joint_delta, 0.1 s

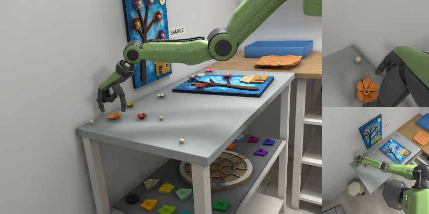R joints 39 10 56 -60 14, 689 -279 41, 0 0 -100, 95 -30 0, 43, tips 15 7 124, 15 86 126, 6 44 74, -10 40 66. Torso joints 737. Base. Camera 503 762 379, 1 -95 -32, -100 2 -10

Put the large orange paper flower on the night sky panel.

R501499467532496499t500500500i500500500m500500500r500500500 B500500500
